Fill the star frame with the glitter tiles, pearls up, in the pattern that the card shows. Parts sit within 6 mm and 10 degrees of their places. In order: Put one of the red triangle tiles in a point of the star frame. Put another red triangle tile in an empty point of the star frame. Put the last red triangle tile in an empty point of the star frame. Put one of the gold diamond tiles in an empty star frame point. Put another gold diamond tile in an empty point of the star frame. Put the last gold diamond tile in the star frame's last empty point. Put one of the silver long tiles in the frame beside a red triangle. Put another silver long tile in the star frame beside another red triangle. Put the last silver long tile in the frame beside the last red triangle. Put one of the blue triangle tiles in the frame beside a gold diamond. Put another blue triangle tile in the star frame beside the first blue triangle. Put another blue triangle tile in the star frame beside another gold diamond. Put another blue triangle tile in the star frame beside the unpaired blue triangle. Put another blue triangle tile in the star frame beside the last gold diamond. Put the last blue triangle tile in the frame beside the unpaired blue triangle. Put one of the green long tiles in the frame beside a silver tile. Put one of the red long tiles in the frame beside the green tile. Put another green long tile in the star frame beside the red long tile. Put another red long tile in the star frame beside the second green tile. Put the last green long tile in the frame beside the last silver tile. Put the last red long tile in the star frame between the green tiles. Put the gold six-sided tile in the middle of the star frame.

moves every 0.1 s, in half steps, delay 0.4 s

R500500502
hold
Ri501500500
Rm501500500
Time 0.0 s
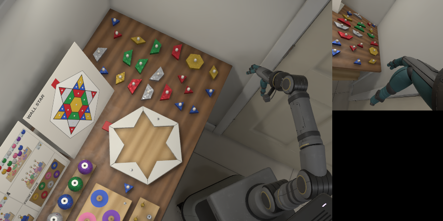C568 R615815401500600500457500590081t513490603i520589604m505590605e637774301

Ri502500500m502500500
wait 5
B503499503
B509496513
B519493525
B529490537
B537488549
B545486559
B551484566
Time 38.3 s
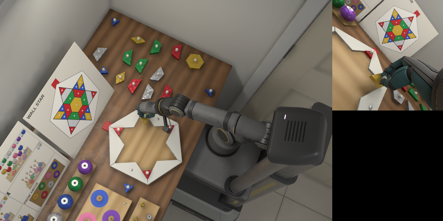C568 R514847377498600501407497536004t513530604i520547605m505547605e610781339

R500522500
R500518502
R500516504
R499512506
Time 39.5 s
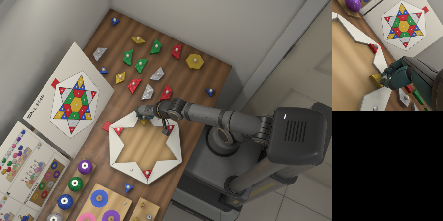C568 R514857378498600505405496532004t513530604i520547605m505547605e606778343

Rt501500500i500500501m500499500
Rt500499500i500501500m500501500
Rt500499500i499502500m500502500
R500498502t500498499i500502499m500503499
Rt500497500i500503500m500503500
R500492502t500492500i500510500m500509500
R498488502i500509500
R498478502t500496500m500505500
R500472502i500502500
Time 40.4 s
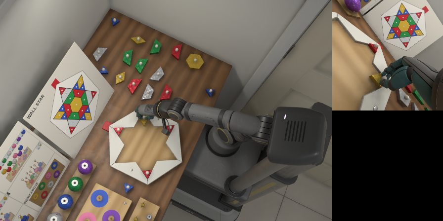C568 R514857378498600505405496532009t513528604i520549606m505550605e606778343

R499466510500502500500
R499466524500504498500
R495470554498510498500
R492478582498516498500
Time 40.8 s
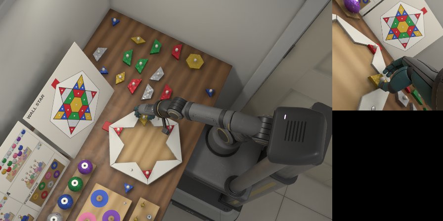C568 R513855379497600505405496532024t513521604i520558605m505558605e607779343

R490486612498522500500
R490492630498526500500
R488494642498530500500
R488496648498532500500
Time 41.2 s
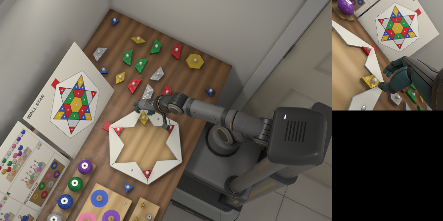C568 R513848382498600505406497535024t513521604i520558606m505558605e607779342

R487498650498532500500
R487500652500530500500
R487502650500530500500
R487508650500530502500
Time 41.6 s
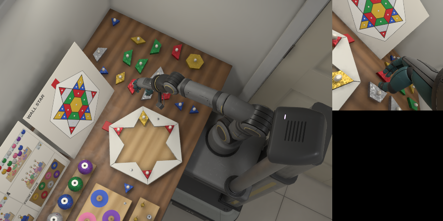C568 R511846404500600503413498549024t513521604i520558606m505558605e598775352

R488516648500530502500
R488522644500530502500
R490526628500526500500
R491528608500522500500
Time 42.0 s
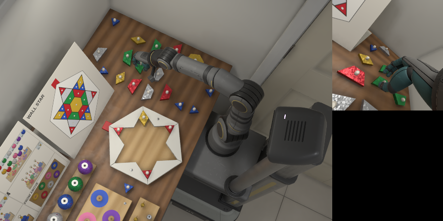C568 R509846432501600502424500565024t513521604i520558606m505558605e590775372

R493526576500516500500
R494520546502510500500
R497512522
hold
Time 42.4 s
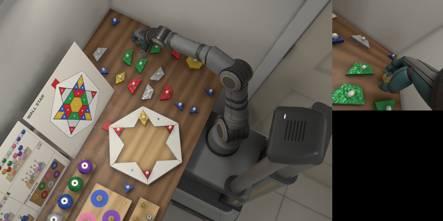C568 R507850458501600500437501578024t513521604i520558606m505558605e584781392

hold
hold
hold
hold
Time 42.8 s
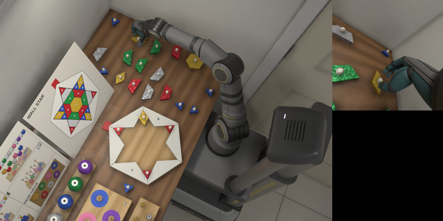C568 R506854468501600500443501582024t513521604i520558606m505558605e580786399

R498498498
hold
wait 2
R500512500500500502500t500502500i500496500m500497500e505502507
R500524500500500504500t500504500i500494500m500495500
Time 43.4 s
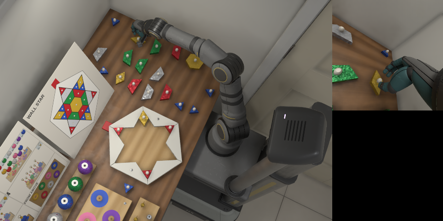C568 R506854469501600500444500583024t513521604i520558606m505558605e580786399

R502528500i500494500m500495500
R500522500t500504500i500494499m500495500
Ri500494499m500495500
Rt500503500i500495500m500495500
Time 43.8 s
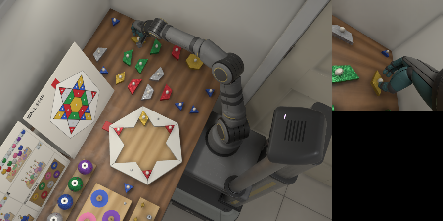C568 R506855468500600500444500583022t513522604i520556606m505556605e580786399

Rt500503500i500496500m500495500
Rt500503500i500496500m500495500
Rt500499500i500495500m500499500
Rt500502500i499499500m500499499
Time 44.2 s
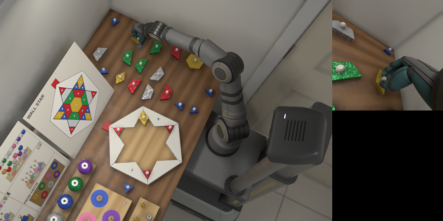C568 R506859468499600500444499583010t513526604i520548605m505550605e580787401

Rt500507498i499499499m500497498
Rt501511497i499498498m499496498
Rt500508498i499498499m499497499
Ri499496499m500495498
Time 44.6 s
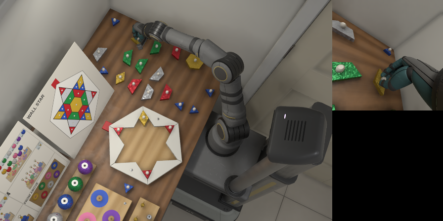C568 R506859468499600500444499583007t513526605i521545606m506547606e580787401

Rm500495498
hold
Re489498491
Re480496481
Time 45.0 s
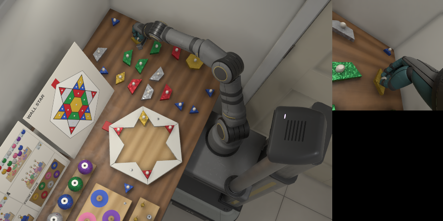C568 R506859468499600500444499583005t513529604i520546605m505547605e580787401

R500500500e473494474
Re473494474
Re473496476
Re473498476
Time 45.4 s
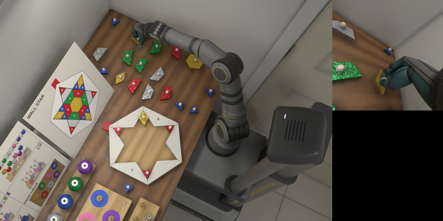C568 R506859468499600500443499582005t513528604i520545605m505546605e580787400

R500496502
R500488502e486498484
R500476500e495496489
R500462500
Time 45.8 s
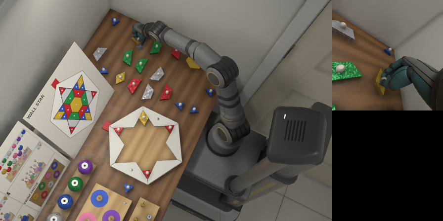C568 R506859468499600500443499582005t513528604i520545605m505546605e575786395

R500454496
R503452488500502500500
R508458467
R516468437500504500500
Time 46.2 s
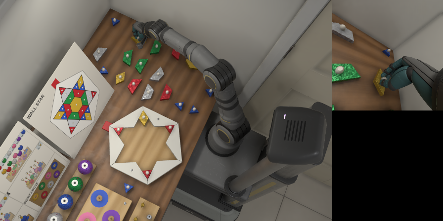C568 R506856468499600500443499582005t513528604i520545605m505546605e573786392

R522478404498506500500
R530486375498508498500t500508498m500496499
R536492355498508498500t500509497m500496498
R539496346498508498500t500510497i499496498m500495498
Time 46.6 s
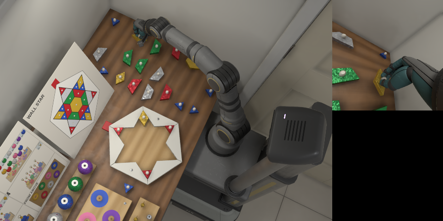C568 R507848465499600500444499583005t513528604i520545605m505546605e575783389

R540496342498508500500t500511496i499495498
R538498341498508500500
R540498342498508498500
R540500342498508498500t500510497m499494497
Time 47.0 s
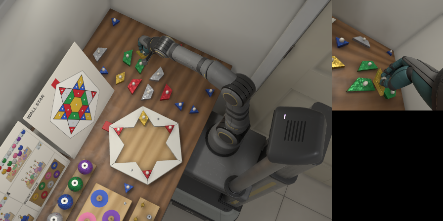C568 R512845441499600500448499586004t513529604i520545605m506546606e585776375

R540500342498506498500
R538500341498506498500
R538502341
R538504341498504498500
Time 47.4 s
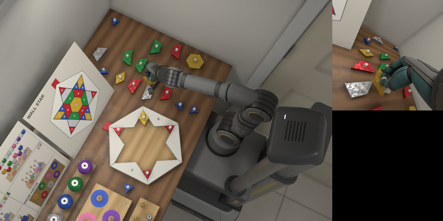C568 R520845412498600500453499588004t513529604i520545605m506547606e602774362

R538504341
R538506341496502498500e521506511
R537508349496502498500e502498514
R533510367e488492513
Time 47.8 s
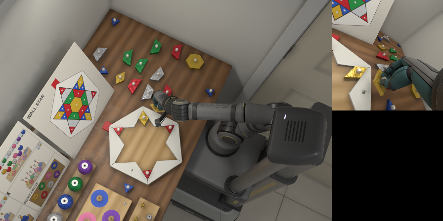C568 R527845383498600500455499590004t513529604i520545605m505546606e616778354

R525510394
R517508428
R509504457
hold
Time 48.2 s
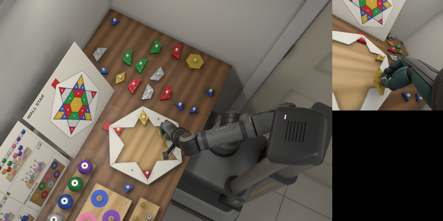C568 R535846355499600500457499590004t513529604i520545605m505546606e622780355

hold
hold
R500500502
hold
